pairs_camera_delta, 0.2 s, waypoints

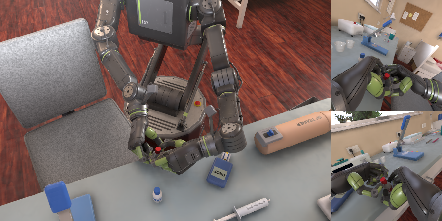R -20 144 805, 65 76 6, -54 52 -66, 8, tips 18 30 106, 18 62 108, 6 45 63, -10 43 56, -22 42 51. L -30 117 790, -75 -1 66, 55 -56 62, 12, tips 17 -28 106, 17 -66 108, 6 -43 74, -10 -40 66, -21 -40 59. Camera 720, -1 -65 -76

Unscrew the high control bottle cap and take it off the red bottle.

R: position x=-1 y=+2 z=+1 rotation rx=+0.0 ry=+0.0 rz=+0.1 grip=-8 thumb thumb_x=-1 thumb_y=+9 thumb_z=-4 index index_x=+2 index_y=-12 index_z=-6 middle middle_x=+0 middle_y=+0 middle_z=+0 ring ring_x=+0 ring_y=+0 ring_z=+0 little little_x=+0 little_y=+0 little_z=+0 | L: position x=+1 y=+0 z=+1 rotation rx=-0.6 ry=-0.6 rz=+0.5 grip=-6 thumb thumb_x=+0 thumb_y=-4 thumb_z=+0 index index_x=+0 index_y=+5 index_z=+0 middle middle_x=+0 middle_y=+0 middle_z=+0 ring ring_x=+0 ring_y=+0 ring_z=+0 little little_x=+0 little_y=+0 little_z=+0
